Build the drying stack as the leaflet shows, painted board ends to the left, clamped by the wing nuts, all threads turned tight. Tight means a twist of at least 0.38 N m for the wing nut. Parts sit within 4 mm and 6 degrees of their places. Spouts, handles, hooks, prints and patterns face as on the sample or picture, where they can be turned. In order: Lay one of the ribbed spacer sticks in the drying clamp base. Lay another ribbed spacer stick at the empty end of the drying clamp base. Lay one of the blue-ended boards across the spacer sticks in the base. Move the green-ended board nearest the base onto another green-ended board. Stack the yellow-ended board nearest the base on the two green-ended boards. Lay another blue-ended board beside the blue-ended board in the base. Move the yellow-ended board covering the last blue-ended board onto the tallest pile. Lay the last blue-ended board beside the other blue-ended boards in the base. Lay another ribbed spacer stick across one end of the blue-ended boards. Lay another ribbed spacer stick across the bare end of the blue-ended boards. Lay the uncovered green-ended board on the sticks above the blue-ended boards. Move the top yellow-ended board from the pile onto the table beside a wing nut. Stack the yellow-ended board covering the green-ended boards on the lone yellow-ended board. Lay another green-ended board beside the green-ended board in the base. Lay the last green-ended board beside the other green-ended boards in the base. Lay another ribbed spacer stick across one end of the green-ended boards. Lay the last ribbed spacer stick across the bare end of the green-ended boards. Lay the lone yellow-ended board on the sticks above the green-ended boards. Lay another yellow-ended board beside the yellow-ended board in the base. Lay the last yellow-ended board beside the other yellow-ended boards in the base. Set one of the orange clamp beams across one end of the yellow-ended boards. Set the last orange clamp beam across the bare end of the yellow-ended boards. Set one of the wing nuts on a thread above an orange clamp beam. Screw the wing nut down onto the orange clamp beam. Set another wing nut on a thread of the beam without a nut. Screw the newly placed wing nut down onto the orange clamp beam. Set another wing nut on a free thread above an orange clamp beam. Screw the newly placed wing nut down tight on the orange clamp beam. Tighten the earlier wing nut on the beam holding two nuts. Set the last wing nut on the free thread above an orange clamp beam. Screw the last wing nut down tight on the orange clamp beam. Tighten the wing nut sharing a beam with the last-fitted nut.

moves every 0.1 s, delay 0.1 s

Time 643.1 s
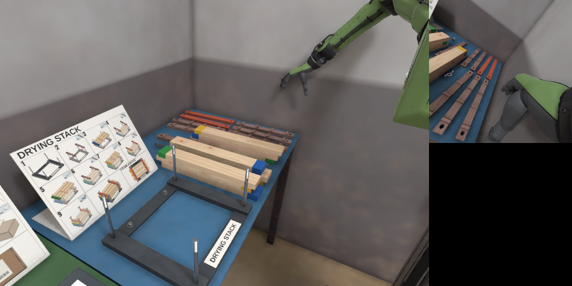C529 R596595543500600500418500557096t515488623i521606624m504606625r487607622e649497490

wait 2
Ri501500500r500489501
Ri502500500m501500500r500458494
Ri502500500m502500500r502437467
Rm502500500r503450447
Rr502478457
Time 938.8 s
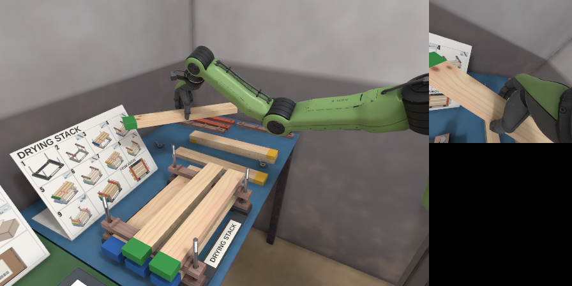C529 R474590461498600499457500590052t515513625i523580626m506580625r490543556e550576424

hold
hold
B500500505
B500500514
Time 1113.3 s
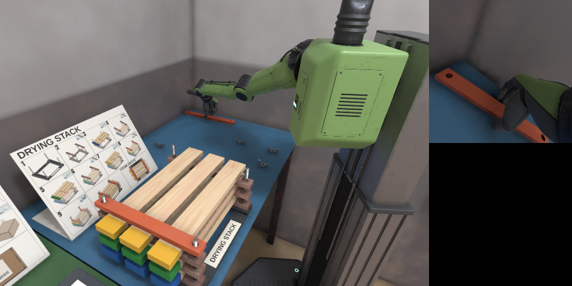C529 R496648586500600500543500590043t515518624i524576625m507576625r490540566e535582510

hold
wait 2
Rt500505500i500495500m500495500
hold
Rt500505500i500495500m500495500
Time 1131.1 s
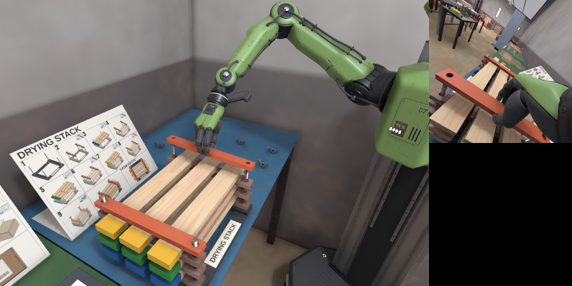C529 R498604421494599489452488413026t515528624i524569625m506569624r490543556e557516485

R501499500
hold
hold
hold
R500499499503499498500
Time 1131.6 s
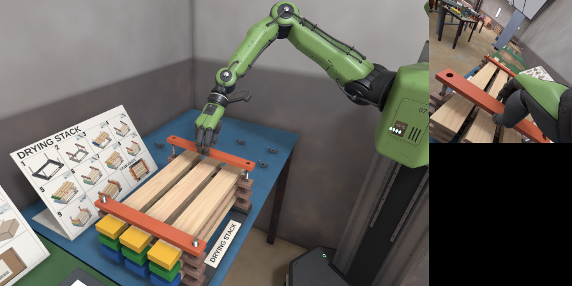C529 R498604422494599489452488413026t515528624i524569625m506569624r490543556e557516485

R499499498505497496500
R500499498504498497500
hold
hold
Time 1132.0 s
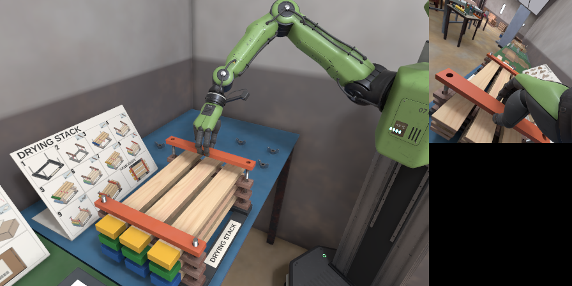C529 R497604421498600494454494412026t515528624i524569625m506569624r490543556e555515481

R500499501
hold
hold
hold
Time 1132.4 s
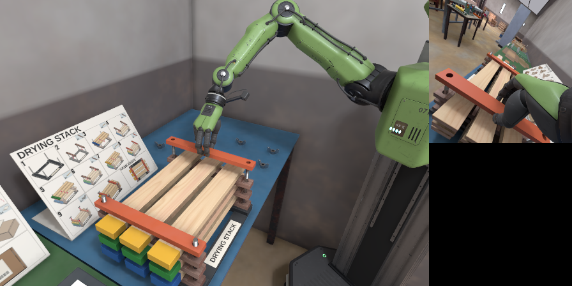C529 R498604422498600494453494412026t515528624i524569625m506569624r490543556e555515481

hold
hold
R500502499e501504500
R500507499e500509500
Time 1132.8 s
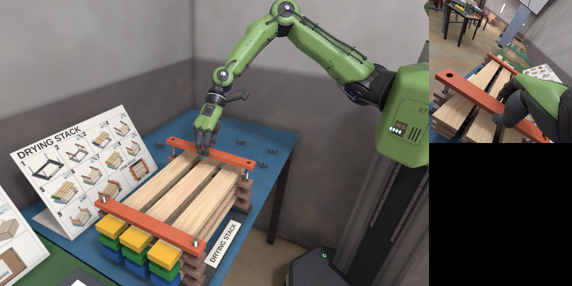C529 R498604422498600494453494412026t515528624i524569625m506569624r490543556e555515481

R500509500e500510500
R500505500e500506500
R501500499
hold
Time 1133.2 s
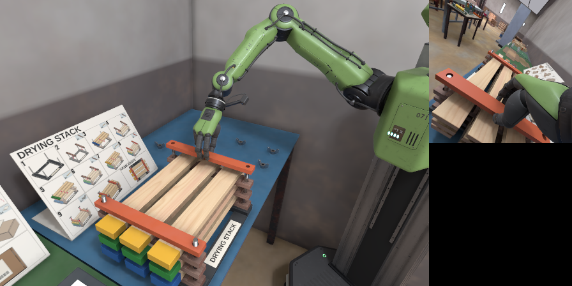C529 R497608422498600494453494412026t515528624i524569625m506569624r490543556e555518481

hold
hold
hold
R500503500e500504500
R501509500e500510500
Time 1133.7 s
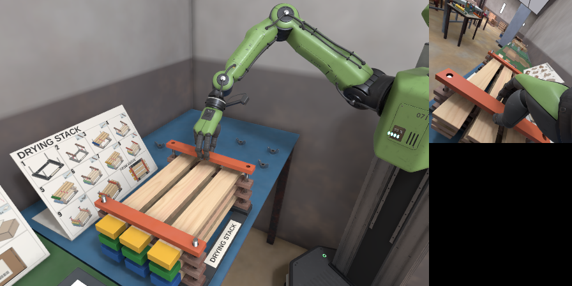C529 R498607421498600494453494412026t515528624i524569625m506569624r490543556e555518481

R500514500e500515500
R500512499e501514500
R500505499
hold
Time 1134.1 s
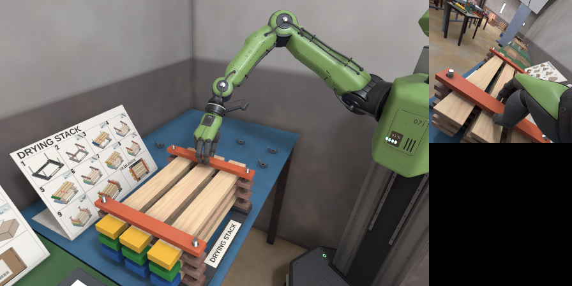C529 R498612422498600494453494412026t515528624i524569625m506569624r490543556e555523481

hold
hold
hold
R500500500t501517495i499491498m500494498
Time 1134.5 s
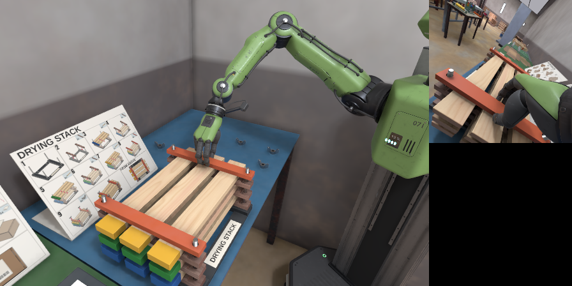C529 R498613421498600494453494412026t515528624i524569625m506569624r490543556e555524481

Rt500506499i500497500m500498500
Rt500499500i500501500m500501500
Rt500498500i500502500m500502500
Rt500497500i500503500m500503500
Rt500497500i500504500m500504500
Rt500494500r500498504
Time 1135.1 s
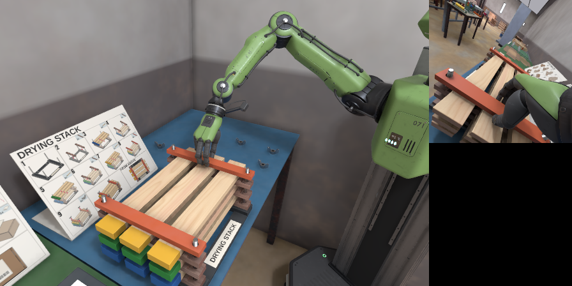C529 R498613422498600494453494412032t515525625i524571626m506572624r490543556e555524481

Rm500501501r500497506
Rr500497507
Rr500499506
hold
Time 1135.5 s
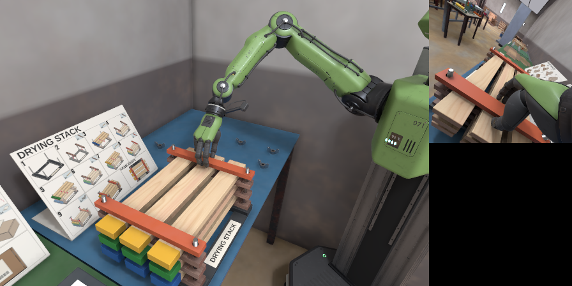C529 R498613421498600494453494412040t515520625i524574626m506574625r490540561e555524481

hold
R500499500m500501500
R500495500r500500501e500496500
R500489500e500490500
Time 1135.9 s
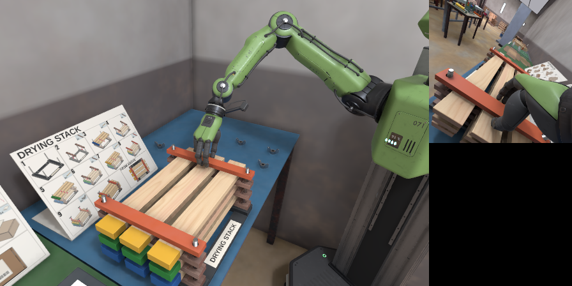C529 R498613421498600494453494412040t514519625i524575626m506574625r490540565e555524481

R501484500e500484500
R501480499e500480500
R501476500e501478500
R500472500e502477501
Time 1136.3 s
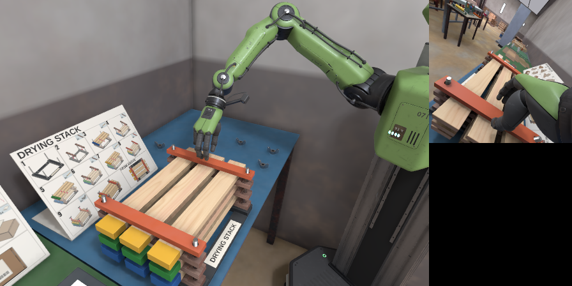C529 R498605421498600494454494412041t514519625i524575626m506575626r490540566e555517481

R500473500e501477501
R501476500e500477500
R501478500e500478500
R501478501e500478500
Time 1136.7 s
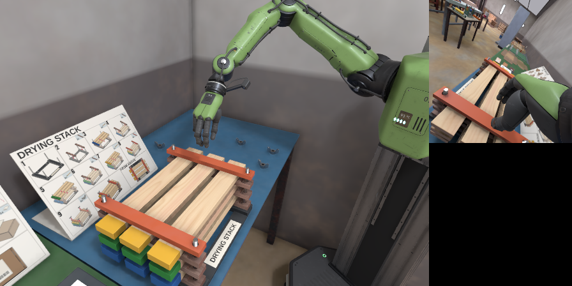C529 R497594421498600493454493412041t515519625i524575626m506575626r490540566e556507481

R501477501e500478501
R501476501e500478500
R501477500e500478500
R501478500e500478500
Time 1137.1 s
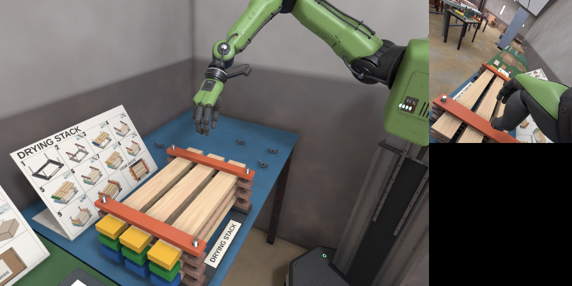C529 R498584421498600493454493412041t515519625i524575626m506575626r490540566e556497481

R501477500e500478500
R501477501e500478500
R501477501e500478500
R501476501e500478500
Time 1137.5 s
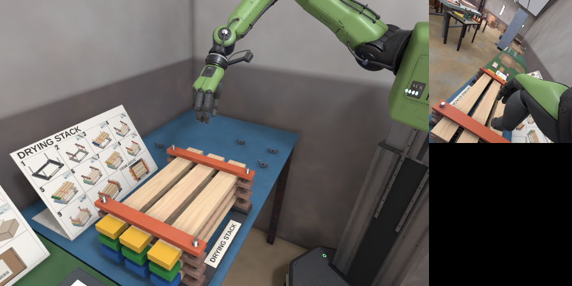C529 R498574421498600493454493412041t515519625i524575626m506575626r490540566e556487481

R501476500e500477500
R500477500e500478500
R501478500e500478500
R501481501e499479500
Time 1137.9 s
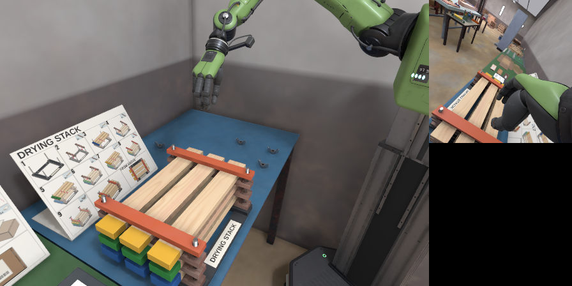C529 R497564421498600493454493412041t515519625i524575626m506575626r490540566e556477481

R501485501e499482500
R500491500e499489500
hold
hold
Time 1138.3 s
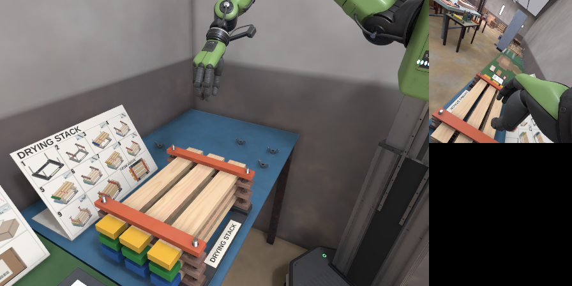C529 R498559422498600494453494412041t515519625i524575626m506575626r490540566e555469481

hold
hold
hold
R506509502499501501500t501503500i500498500m500498500
R511521504497502501500t501509498i500495499m500495498r500501498
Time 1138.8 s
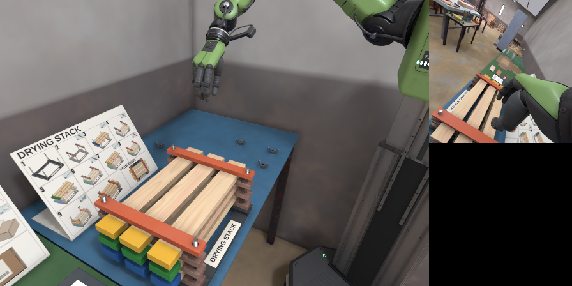C529 R498559421498600494453494412041t515519625i524575626m506575626r490540566e555470481

R517535508496504502500t501504499i500498499m500498499r500501500
R522544510496507503500t501509498i500495499m500496499r500500498
R527547512498509504500t500497501i500501501m500500501r500500501
R529546514501510504500i500501501
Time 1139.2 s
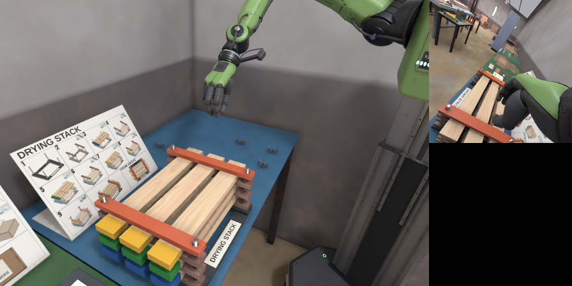C529 R504573424494599489448488415030t516526623i524571625m506571624r490541565e555480490

R530543517503511504500
R531540521504512503500
R531538525506512501500
R531536528508513500500
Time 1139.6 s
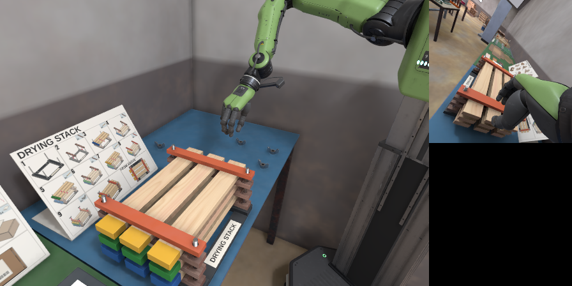C529 R519594433487599495434487426034t515523624i524571626m506571625r490541566e558496502

R532533529509513499500
R532530531509512498500
R533527532510511498500
R535525534510511497500
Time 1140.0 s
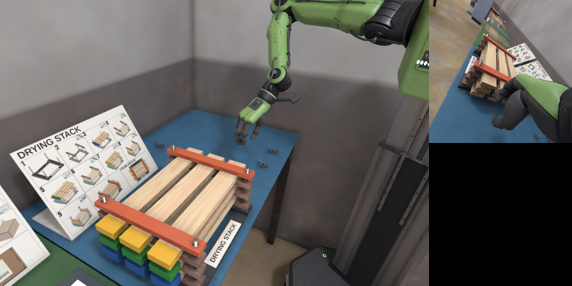C529 R531606445489599508423496437034t515523624i524571626m506571625r490541566e564508510

R536523534511511496500
R536520534511511495500
R537518534510510494500
R536516532509509494500
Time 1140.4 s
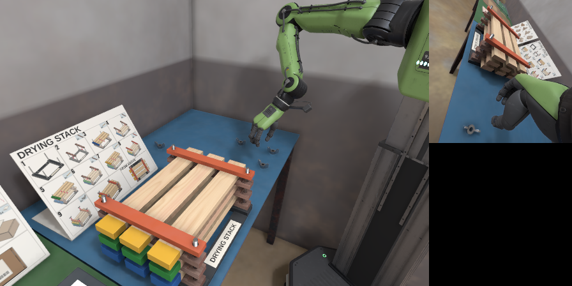C529 R549617461498597526413511453034t515523624i524572626m506571625r490541566e572518516

R528513525507507495500
R518510516504504496500
R508505507
hold
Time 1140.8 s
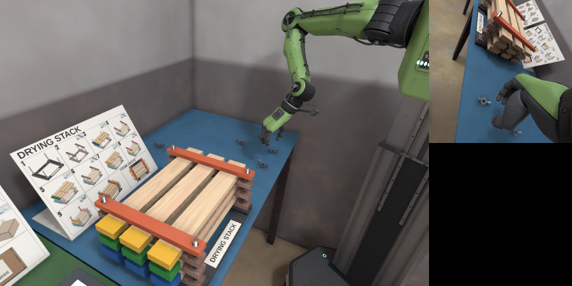C529 R560622471507594533410520461034t515523624i524572626m506571625r490541566e579522520

hold
R500500500
B501500499
B509500497
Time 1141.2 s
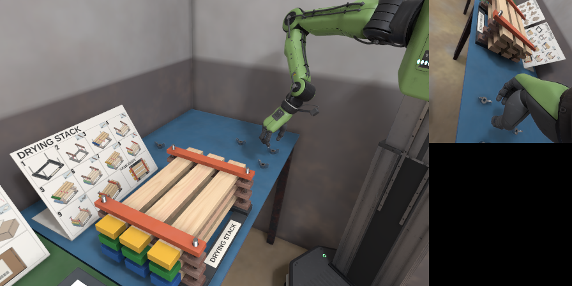C529 R560622471507594533410521461034t515523624i524572626m506571625r490541566e580522520

B521500495
B527500499
B521501506
hold
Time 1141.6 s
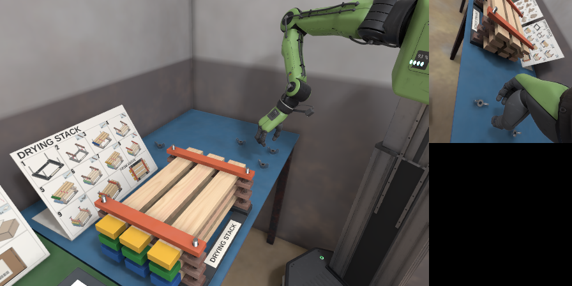C529 R554622470508594533409521464034t515523624i524572626m506571625r490541566e577522519

hold
hold
hold
hold
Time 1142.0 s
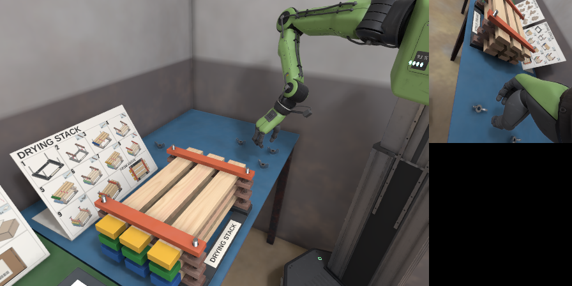C529 R553622468507594533410520462034t515523624i524572626m506571625r490541566e573522517

hold
hold
hold
R501507501497500499500 B500500500
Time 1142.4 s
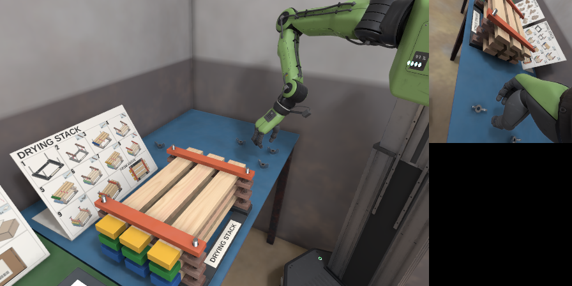C529 R553622468508594533409521463034t515523624i524572626m506571625r490541566e573522517

R499515501493500498500
R499521501490499497500
R500524501488498497500
R501525502488497499500
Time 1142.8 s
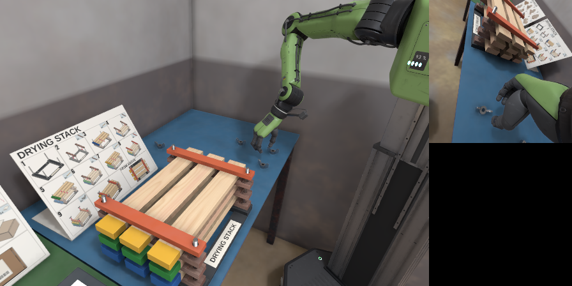C529 R553629468511597523411519460034t515523624i524572626m506571625r490541566e580525520

R501525502488496501500
R501524500488495503500
R502522499490495504500
R502519499493497505500
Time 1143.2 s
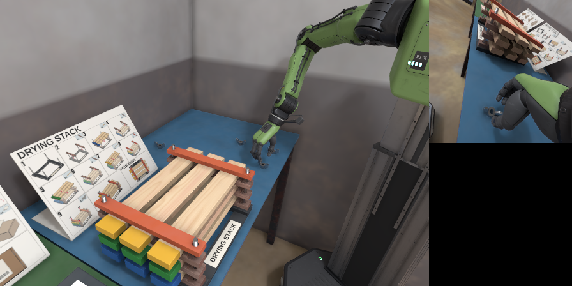C529 R553639469508599508413511453034t515523624i524572626m506571625r490541566e596536522

R501517499496500505500
R500515500498501504500
R501513500499501503500
R500508499499501502500
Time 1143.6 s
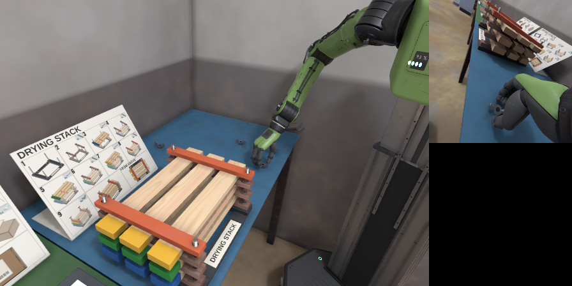C529 R553647468501600500413501450034t515523624i524572626m506571625r490541566e609547520

hold
hold
hold
hold
hold
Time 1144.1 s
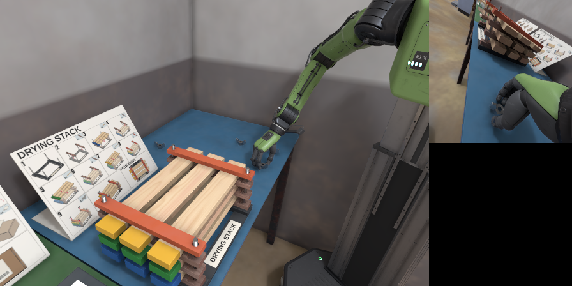C529 R553648468499600500413499451034t515523624i524572626m506571625r490541566e612550518

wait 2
Rt500505500i500494500m500495500
hold
Rt500505500i500494500m500495500
Rt500504500i500494500m500495500
Rt499504500i500494500m500495500
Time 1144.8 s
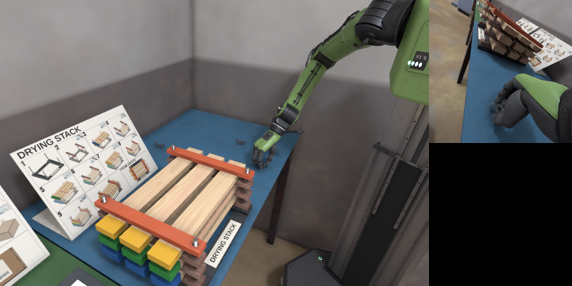C529 R553648468499600500413499451023t516528624i524565626m506566625r490541566e612550518

Rt499504500i500494500m500495500
Rt500504500i500494500m500498500
Rt500499500i500493500m500501500
Rt500504499i499498499m500498499
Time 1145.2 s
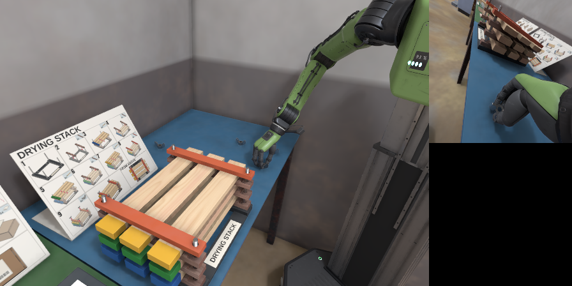C529 R553648468499600500413499451016t515530625i524559626m506563626r490541566e612550518

Rt501509497i499497498m500495498r500500498
Rt501510497r500500497
Rt501508498m500497499
Rr500500497
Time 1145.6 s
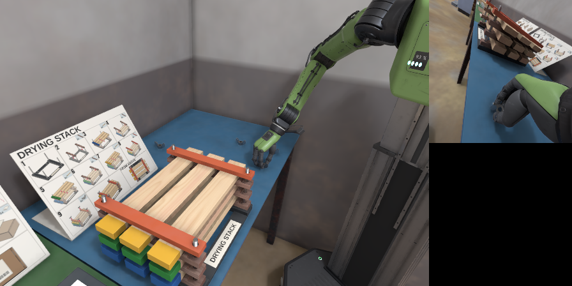C529 R553648468499600500413499451015t515531624i524559626m506562625r490541564e612550518

Rm500496499r500500497
hold
Rt501508498r500500497
hold
R500494500501500498500i499496499r500501497
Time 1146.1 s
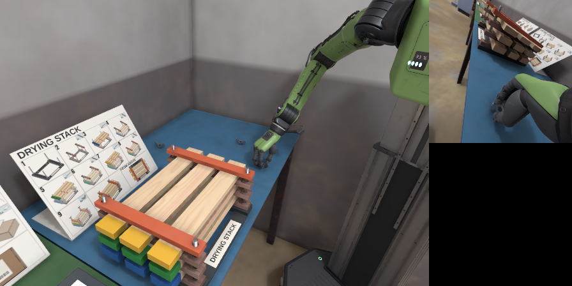C529 R553648468499600500413499451015t515530624i524559626m507562625r490541560e612550518

R499485500502500496500t501509498
R497480499503500495500
R495480498505502496500m499495498r500501499
R489480494505506498500t501510497i499495498
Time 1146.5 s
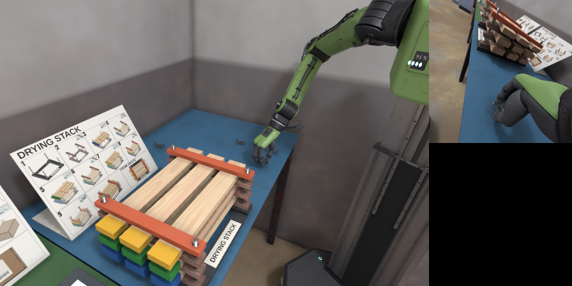C529 R553643468504600502413505451015t515531624i524559626m507562626r490542557e605543521

R482478489503510501500r500501499
R475477486501513505500
R468478485500515507500
R463480486498516509500
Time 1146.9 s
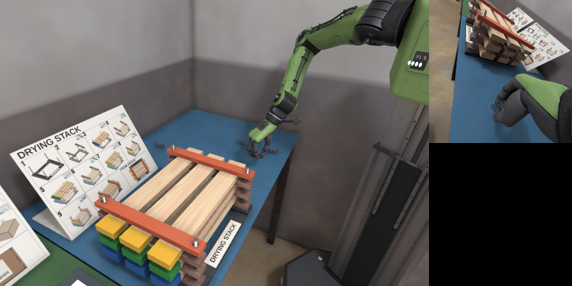C529 R546634464504600507407506464014t515531624i524559625m506562626r490543556e595539521

R461482488498516510500
R458483491498516510500
R456483492498516510500
R452483493498517509500
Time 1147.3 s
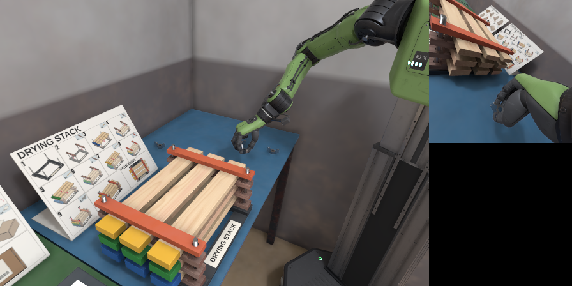C529 R529626460491600505401492487014t515531624i524559625m506562626r490543556e596549517

R449482494498517508500t500509498
R448481494498517507500
R447480494499517505500
R447478493499516502500
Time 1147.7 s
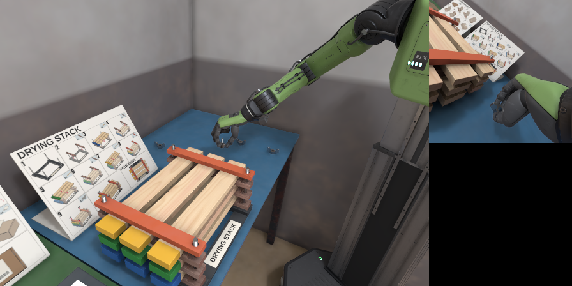C529 R507619458481598505403480513014t515531624i524559625m506562626r490543556e593566505

R448476491499515500500
R451474488499512497500
R454472483499509495500
R459471477498506493500
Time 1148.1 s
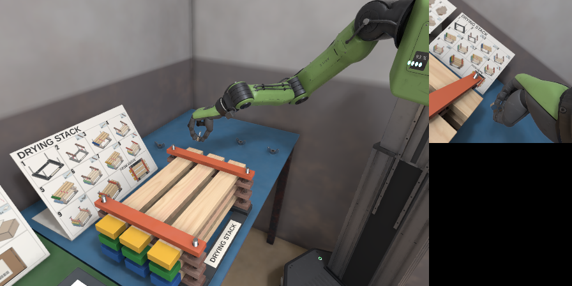C529 R485610454483598508408481534014t515531624i524558625m506562626r490543556e577577484

R464470471497502492500
R472475470497499493500
R482484474497497494500t500510497m500494497
R491494482498497497500
